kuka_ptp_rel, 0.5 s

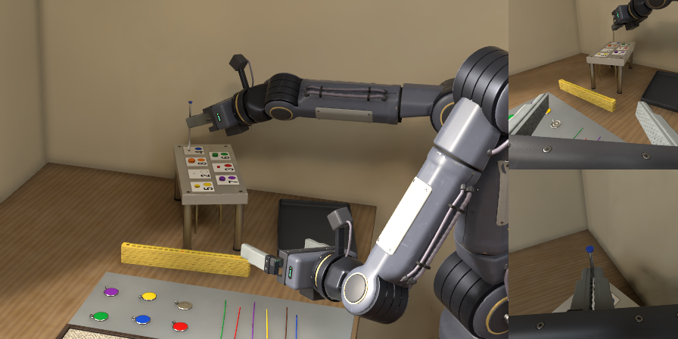R joints -43 72 -19 34 -37 29 44, 747 198 186, 87 23 -43, 26 -97 0, 3. L joints 70 -8 -7 141 84 76 19, 316 375 140, 97 -17 -17, -20 -97 -15, 110. Torso joints 374. Camera -488 1219 760, 66 -64 -39, -68 -73 6

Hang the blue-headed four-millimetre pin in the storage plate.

R: PTP_REL {A1 -0.13, A2 0.12, A3 -0.51, A4 0.75, A5 -0.20, A6 -0.74, A7 0.78}
R: GRIP(0.3)
